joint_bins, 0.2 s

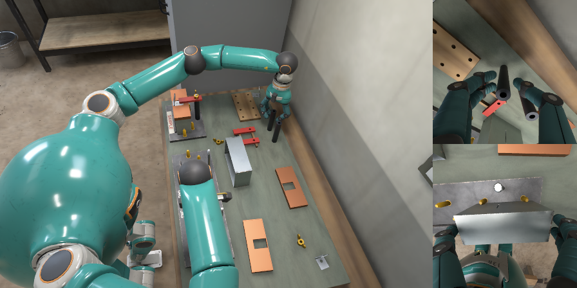R joints 130 62 -77 130 -69 85 2, 348 -82 113, 1 1 -100, 8 -100 -1, 126, tips 0 -86 138, 12 84 139, -12 84 139. L joints 117 60 -81 55 -80 94 -24, 651 306 89, -1 -2 -100, 71 -70 1, 27, tips 0 23 145, 12 -22 147, -12 -22 146. Torso joints 387. Base. Camera 350 -397 854, 8 61 -79, 99 -11 1

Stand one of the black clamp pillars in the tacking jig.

134 129 133 122 138 135 128 255 128 127 127 128 130 128 128 129 128 127 129 128 130 128 127 129 38 128 125 128 128 131 128 128 131 128 128 128 128 128
